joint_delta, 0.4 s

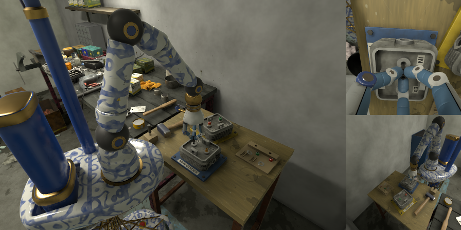R joints -18 13 -6 130 2 36 11, 390 70 117, 1 0 -100, 100 0 1, 5, tips 0 -10 146, 8 5 146, -10 6 147. Torso joints 544. Base. Camera 111 -560 708, 23 79 -56, 95 -31 -5

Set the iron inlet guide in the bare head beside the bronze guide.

R502506500499502496496495t500506497i492497496m509495495 B500500500
